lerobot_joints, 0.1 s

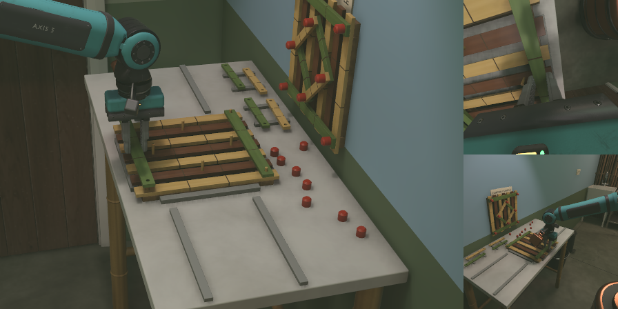R joints 5 8 104 0 67 -75, 716 -53 44, 0 0 -100, -94 33 0, 23. Camera 56 -1249 853, 52 68 -52, 81 -58 4
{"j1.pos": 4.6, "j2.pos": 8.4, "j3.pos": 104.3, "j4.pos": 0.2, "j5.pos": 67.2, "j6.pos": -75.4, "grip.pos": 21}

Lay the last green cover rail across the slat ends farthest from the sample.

{"j1.pos": 4.7, "j2.pos": 8.8, "j3.pos": 105.0, "j4.pos": 0.2, "j5.pos": 66.2, "j6.pos": -75.5, "grip.pos": 0}
